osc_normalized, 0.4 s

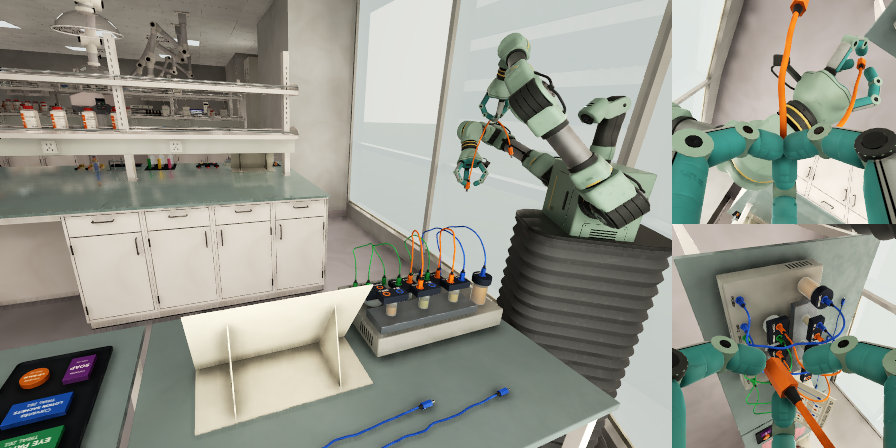R 383 -99 397, -7 54 -84, -5 83 55, 30, tips 0 -23 132, 20 11 132, -20 11 133. L 338 -134 643, 3 -42 -91, -7 91 -42, 0, tips 0 8 133, 7 -5 133, -8 -4 133. Base. Camera 570 1233 658, 23 -92 -33, -97 -26 4

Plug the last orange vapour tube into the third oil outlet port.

[0.000, 0.000, 0.000, 0.000, 0.000, 0.000, 0.58, 0.000, 0.000, 0.000, 0.000, 0.000, 0.000, 0.000, 0.000, 0.000, 0.000, 0.000, 0.000, 0.000, 0.000, 0.000, 0.84, 0.000, 0.000, 0.000, 0.000, 0.000, 0.000, 0.000, 0.000, 0.000, 0.000, 0.000, 0.000]
